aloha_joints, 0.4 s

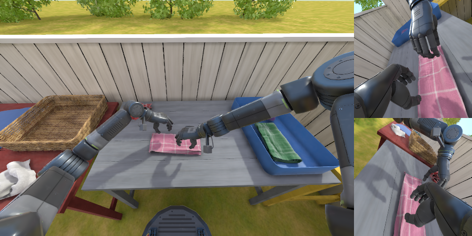R joints 114 25 -144 110 37 -2 61, 421 -42 856, 4 7 -100, 33 94 8, 42, tips 15 18 125, 21 75 126, 4 76 125, -13 76 122, -28 78 109. L joints 51 29 -49 87 73 -67 -32, 518 74 856, 3 -7 -100, -34 94 -7, 42, tips 15 -18 124, 21 -75 125, 4 -76 125, -12 -76 122, -28 -78 109. Torso joints 290. Base. Head 0 43. Camera 97 0 1383, 70 0 -71, 0 -100 0
[0.893, 0.510, -0.847, 1.523, 1.281, -1.171, -0.559, 0.44, 0.015, -0.018, 0.124, 0.021, -0.075, 0.125, 0.004, -0.076, 0.125, -0.012, -0.076, 0.122, -0.028, -0.078, 0.109, 1.983, 0.435, -2.511, 1.919, 0.644, -0.041, 1.064, 0.44, 0.015, 0.018, 0.125, 0.021, 0.075, 0.126, 0.004, 0.076, 0.125, -0.013, 0.076, 0.122, -0.028, 0.078, 0.109, 0.290, 0.000, 0.000, 0.000, 0.000, 0.750]

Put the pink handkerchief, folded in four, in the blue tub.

[0.943, 0.439, -0.876, 1.417, 1.330, -1.224, -0.690, 0.44, 0.015, -0.018, 0.124, 0.021, -0.075, 0.126, 0.004, -0.076, 0.125, -0.012, -0.076, 0.122, -0.028, -0.077, 0.109, 2.005, 0.321, -2.555, 1.832, 0.307, 0.096, 1.404, 0.44, 0.015, 0.017, 0.125, 0.021, 0.075, 0.126, 0.004, 0.076, 0.125, -0.012, 0.076, 0.122, -0.028, 0.078, 0.109, 0.291, 0.000, 0.000, 0.000, 0.000, 0.750]
